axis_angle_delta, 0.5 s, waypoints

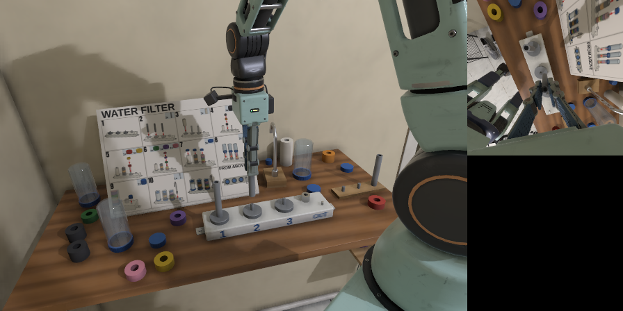R 427 -88 1022, 0 0 -100, 85 -53 0, 15. Base. Camera 0 336 1367, 67 -58 -47, -68 -74 -5

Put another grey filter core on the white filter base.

position: -0.9 0.9 -0.4; rotation: -0.27 -0.96 -0.01 0.9; gripper: 0.9
base: 0.0 0.0 0.0
